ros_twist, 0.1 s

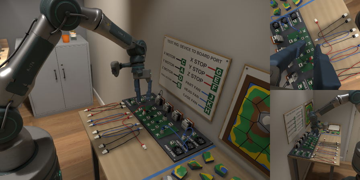R 537 248 153, 9 -39 -91, -94 27 -21, 29. Base. Camera 431 -500 628, 9 87 -49, 100 -8 5

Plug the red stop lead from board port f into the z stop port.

twist: {linear: {x: -0.002, y: -0.137, z: -0.017}, angular: {x: -0.90, y: 0.27, z: 0.71}}
gripper: {position: 0.029}
cmd_vel: {linear: {x: 0.000, y: 0.000}, angular: {z: 0.00}}
